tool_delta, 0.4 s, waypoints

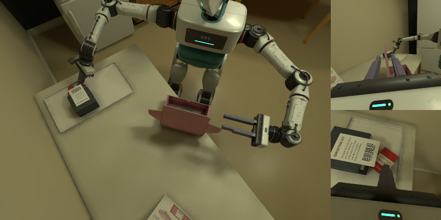R -483 998 567, -43 83 -34, -61 1 79, 0. L 258 754 261, -96 0 27, 27 0 96, 37. Base. Camera 1808, 1 92 38, 100 -1 0

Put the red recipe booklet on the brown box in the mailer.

R449499472500499500500 L500500501500500500500 B500500500
